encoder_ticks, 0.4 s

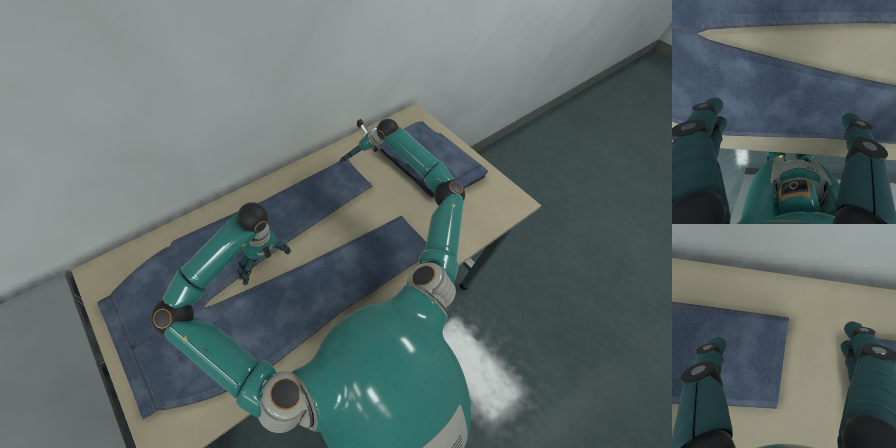R joints 85 82 -41 68 83 -66 88, 699 -494 123, 57 3 -82, 13 -99 6, 126, tips 0 -75 146, 12 74 147, -12 74 147. L joints 117 49 -47 106 -75 115 -2, 434 71 214, 0 0 -100, 0 -100 0, 126, tips 0 75 145, 12 -74 147, -12 -74 147. Torso joints 365. Base. Camera -80 249 1195, 43 -36 -83, -61 -79 3
3013,2976,1580,2820,2991,1299,3053,126,0,-75,146,12,74,147,-12,74,147,3378,2608,1509,3256,1194,3357,2024,126,0,75,145,12,-74,147,-12,-74,147,365,0,0,2048

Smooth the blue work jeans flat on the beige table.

3103,2923,1483,2778,2943,1325,3209,126,0,-75,146,12,74,147,-12,74,147,3378,2609,1509,3257,1194,3357,2024,126,0,75,145,12,-74,147,-12,-74,147,365,0,0,2048
